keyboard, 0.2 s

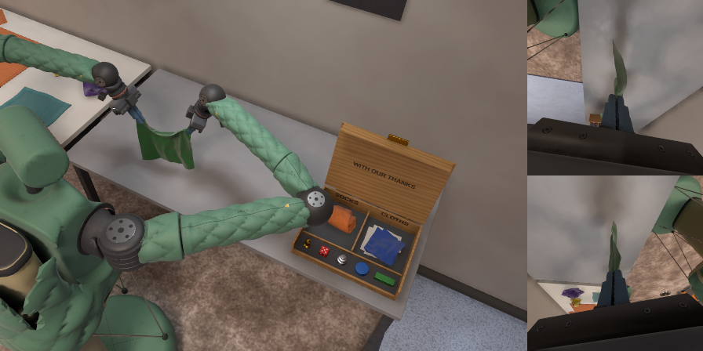R -225 1172 1156, -45 89 12, -10 9 -99, 2. L -413 1173 1204, 44 89 -12, 44 -10 89, 2. Base. Camera 2258, 3 78 63, 100 -4 0

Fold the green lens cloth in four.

R> d27 s25 k1 e5 j1 x2 L> d28 r1 s16 k1 x2
